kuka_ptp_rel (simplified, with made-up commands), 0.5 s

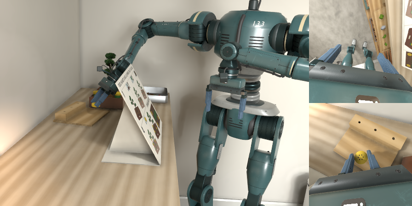R joints 81 97 -117 110 27 -35 76, 384 -551 932, 57 -30 -77, -40 -91 6, 38. L joints 72 27 -80 116 -103 98 -94, 360 59 1019, 0 0 -100, 0 -100 0, 110. Torso joints 497. Base. Camera 1340 447 1317, -79 -55 -26, -58 81 5

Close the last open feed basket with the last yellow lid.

R: PTP_REL {A1 1.83, A2 21.13, A3 -2.39, A4 15.85, A5 -10.76, A6 -10.52, A7 7.13}
R: GRIP(34.7)
L: PTP_REL {A1 -0.04, A2 -0.02, A3 -0.04, A4 -0.08, A5 -0.06, A6 -0.04, A7 -0.05}
